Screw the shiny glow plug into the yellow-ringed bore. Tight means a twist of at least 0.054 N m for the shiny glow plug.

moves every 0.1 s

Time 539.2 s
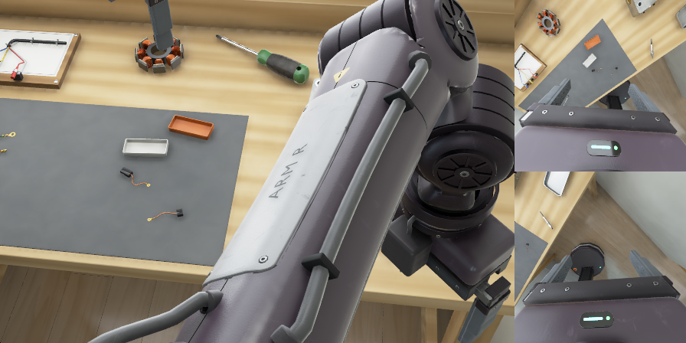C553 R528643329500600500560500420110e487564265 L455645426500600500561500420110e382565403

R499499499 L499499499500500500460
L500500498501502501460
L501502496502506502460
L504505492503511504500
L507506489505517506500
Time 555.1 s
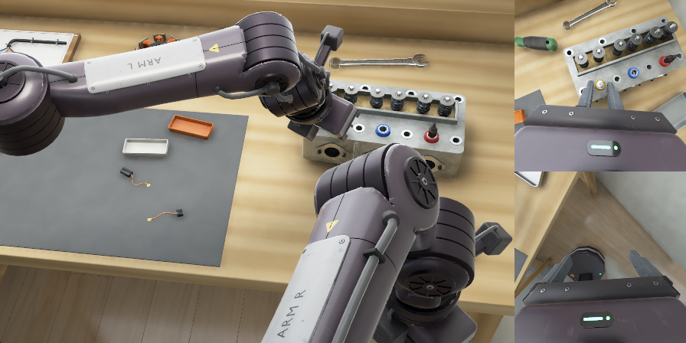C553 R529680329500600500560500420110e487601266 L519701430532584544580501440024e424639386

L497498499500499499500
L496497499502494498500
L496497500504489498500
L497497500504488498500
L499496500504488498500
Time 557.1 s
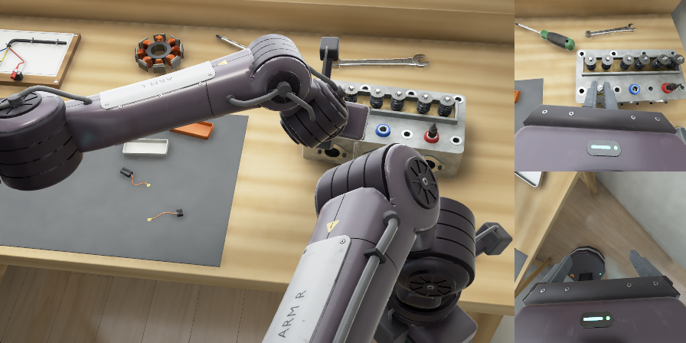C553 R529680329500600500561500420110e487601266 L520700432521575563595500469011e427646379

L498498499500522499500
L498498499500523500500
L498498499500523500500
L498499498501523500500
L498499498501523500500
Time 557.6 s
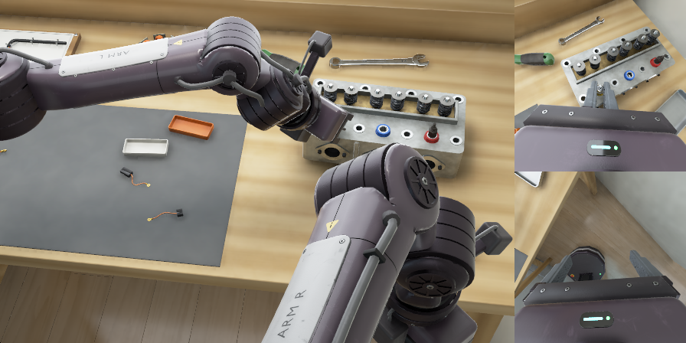C553 R529679329500600500560500420110e487601265 L520699431548574547570500429011e412650401

L498499498500524500500
L498499498500524500500
L498499498500523500500
L498499498500523500500
L497499498501523500500
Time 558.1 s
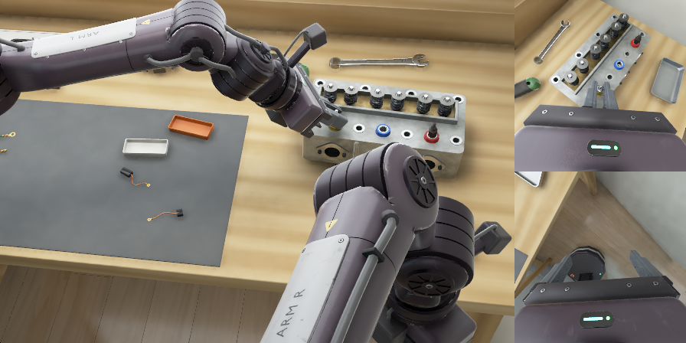C553 R528679329500600500560500420110e487601265 L521699431564574521532499405011e402651409

L497499498501523500500e499494502
L497499498500523500500
L497499498500523500500
L497499498501523501500
L497500498501523501500
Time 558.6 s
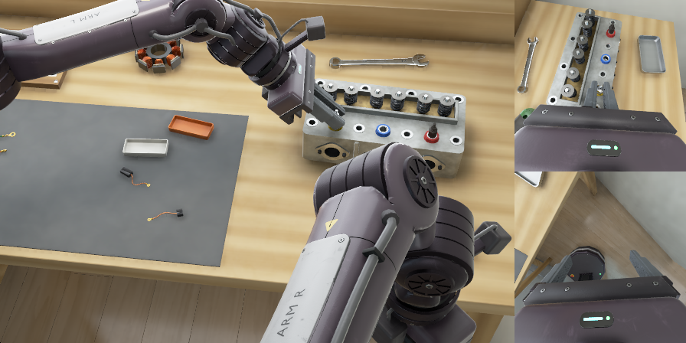C553 R528679329500600500560500420110e487601265 L521699430567574491487500401011e403648408

L497500497500521500500e530486474
L497501498500517500500
L497501498501513500500
L497499498501508500500
L497498499501504500500
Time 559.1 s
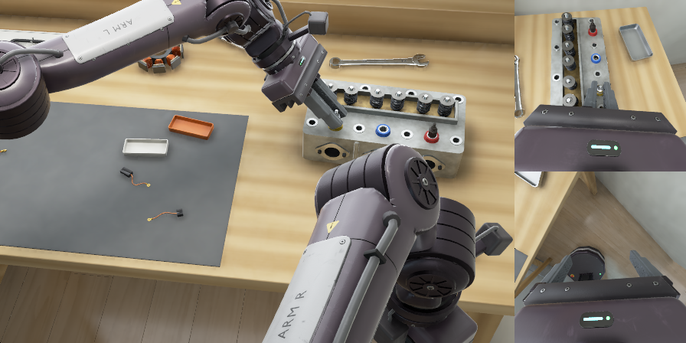C553 R529680329500600500560500420110e487601266 L521699429562574474462499408011e417643396

hold
hold
hold
L497498499501499500513
hold
hold
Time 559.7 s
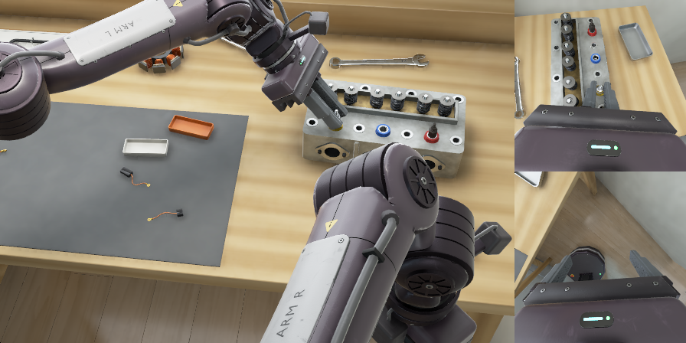C553 R528679329500600500560500420110e487601265 L521699430562574474461500408021e417643395

hold
L496500498500500500500
hold
L497501498500498500500
L497502498500492500500e488501512
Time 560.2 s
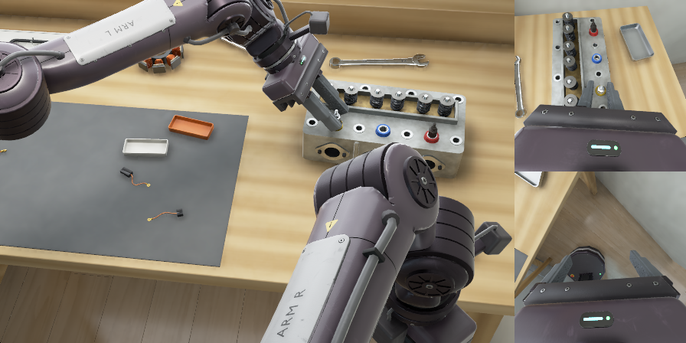C553 R528679329500600500560500420110e487601265 L521700430562574475462500407024e417643395

L496501498500487500500
L496500498500485500500
L497498500500479500500
L498498500500472500500
L498498500500467500500
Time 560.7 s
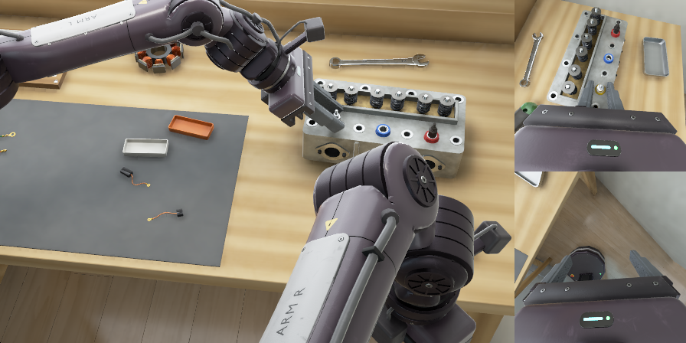C553 R528679329500600500560500420110e487601265 L520700430567574499499500400024e402649409

L499498500500464500500
L499499501500462500500
L498500500500461500500
L498499500500460500500
L498499501500460500500
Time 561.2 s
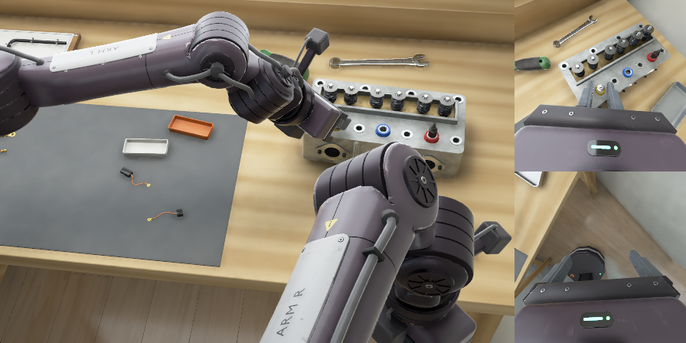C553 R528679329500600500560500420110e487601266 L520699431551574544566499425024e409652404

L497499501501463500500
L497498500501468500500
L497498500500473500500
L496499499500479501500e528490450
L494501498500485501476e516495465
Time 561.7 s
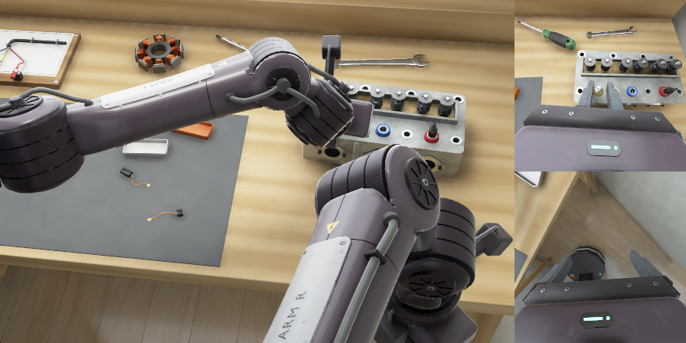C553 R529680329500600500560500420110e487601265 L520699432517575564597499476024e428647378

L493502499500493501500
hold
hold
L496499499500500500500
hold
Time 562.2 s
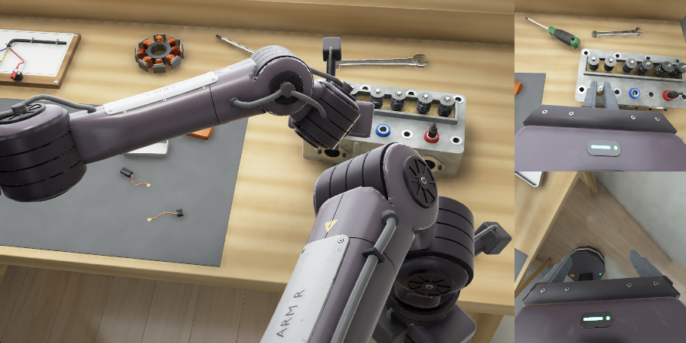C553 R528679329500600500561500420110e487601266 L520699432514574565598500479012e429646374

L497499498500502500500
L497499498500508500500e492509519
L498499498500514500500
L498499499500519499500
L498499499500522499500
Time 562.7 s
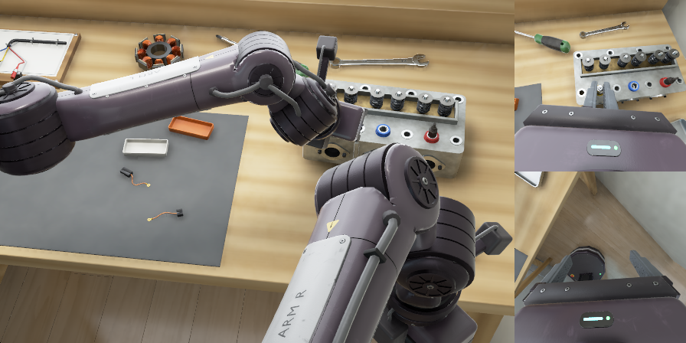C553 R529680329500600500560500420110e487601265 L520699432530574560590499457011e423651387

L498499499500523500500
L498499498500523500500
L498499498500523500500
L498499498500523501500
L498499498500523501500
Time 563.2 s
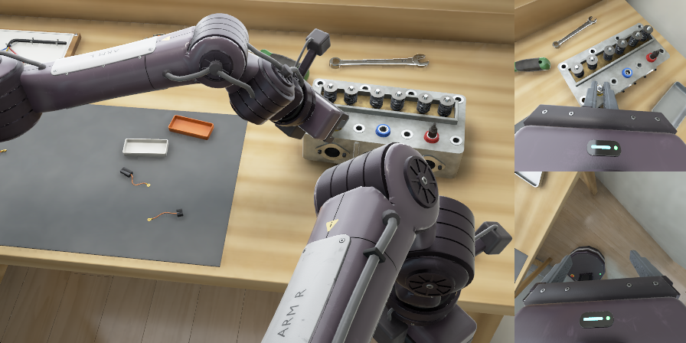C553 R528679329500600500560500420110e487601265 L520699431553574542563499422011e409655403

L498499498500523500500
L498499498500524500500
L498499498500524501500
L497499498501523501500
L497499498501523500500
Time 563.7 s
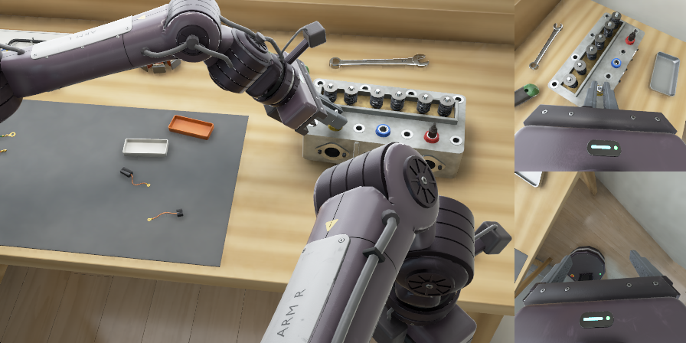C553 R528679329500600500560500420110e487601265 L521699431565574517526499404011e401655409

L497499498500523500500
L497500497500523500500
L497500497501523501500e520483488
L497500498501521501500
L497501498500516501500
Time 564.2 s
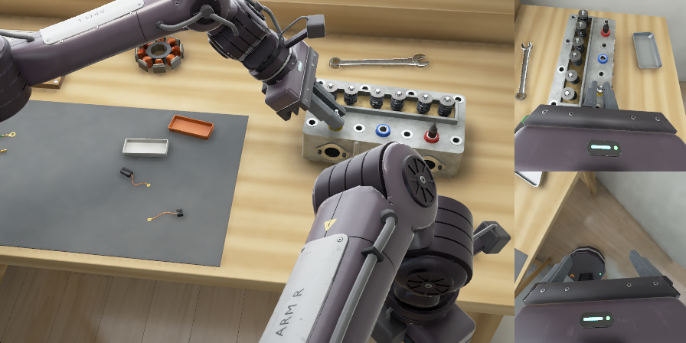C553 R528679329500600500560500420110e487601265 L521699430566574486480499402011e407649406

L497502497500513500500e531486471
L497500498501511500500e528489470
L498499500501509500500
L497499499501508500500
hold
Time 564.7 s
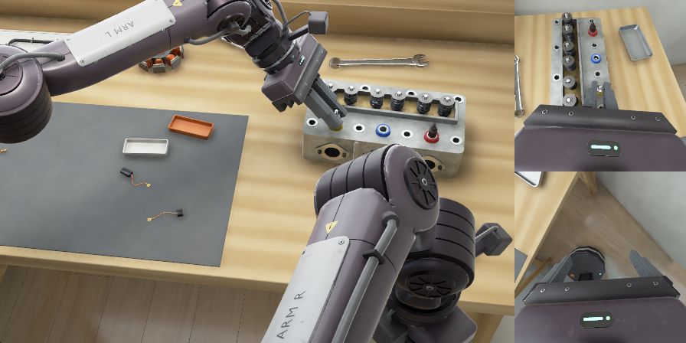C553 R529680329500600500560500420110e487601266 L521699429562574474462499408011e418644394

L497499499501501500500
hold
hold
L497499499501500500513
hold
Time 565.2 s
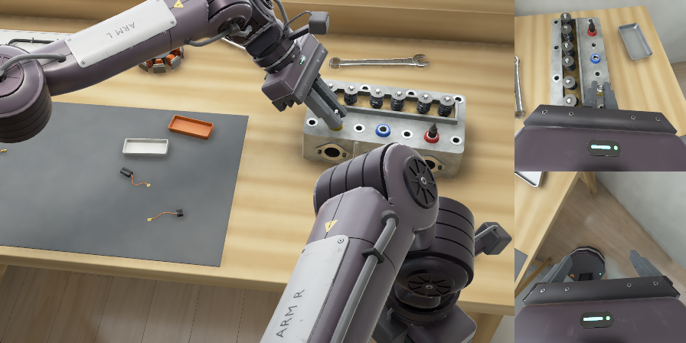C553 R528679329500600500560500420110e487601266 L521699429562574474461500408011e418644394

hold
hold
hold
hold
L496499498500498499500e498501504
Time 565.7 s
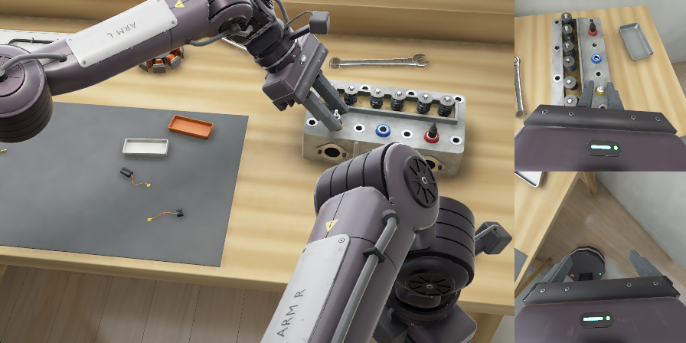C553 R528679329500600500560500420110e487601266 L521699430562574474462500408024e418644394

L496501498499492500500e485499516
L496501498499487501500e476501527
L496500498500485500500e473509526
L497499500501478500500
L498499500500471500500
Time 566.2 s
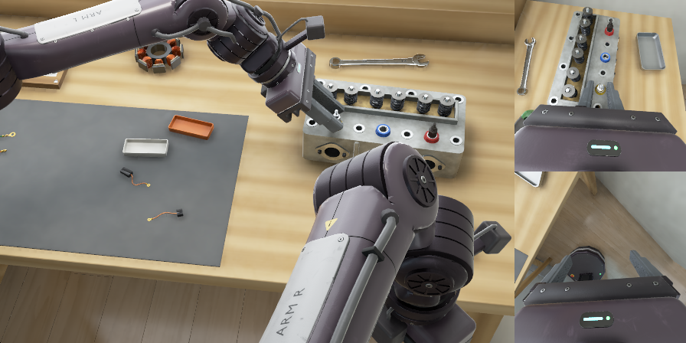C553 R528679329500600500560500420110e487601265 L520700430566574492488500401024e404647408

L499498499500467499500
L499498500500463500500
L499499501500461500500
L498499501500461500500
L498499501500461500500
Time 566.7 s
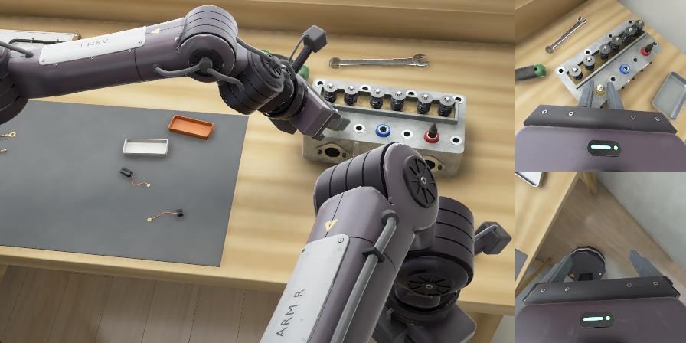C553 R528679329500600500560500420110e487601266 L520699431554574540561499421024e405651407

L498500501501461501500
L497499500501464501500
L497498499500468500500
L497498500500473500500e535491444
L495499499500479500500
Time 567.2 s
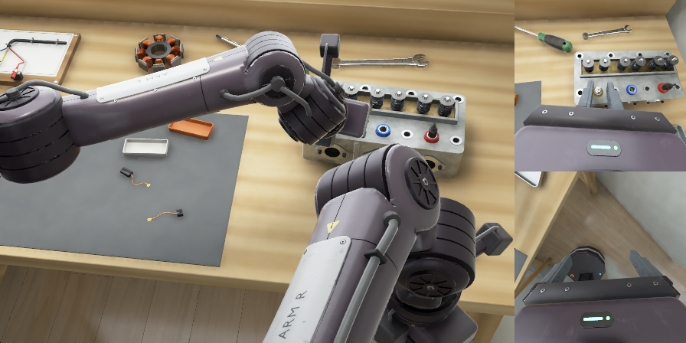C553 R529680329500600500560500420110e487601265 L521698432524574563594498467024e426648382

L493502498500486501476
L494501499500493501500
hold
hold
hold
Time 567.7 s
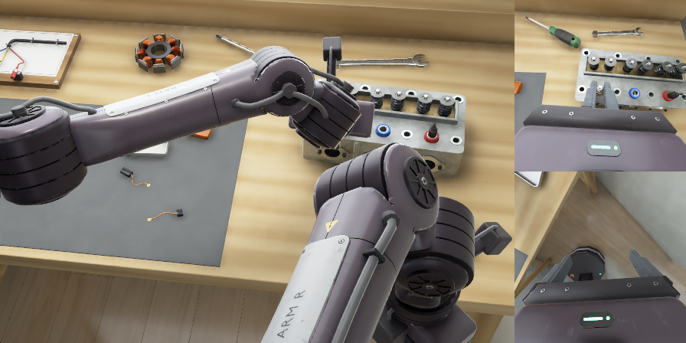C553 R528679329500600500560500420110e487601266 L519699432514575565598500480012e430645373

hold
L497499499500503500500e497506509
L498499499500508500500e491511522
L498499499500514499500
L498499499500519499500
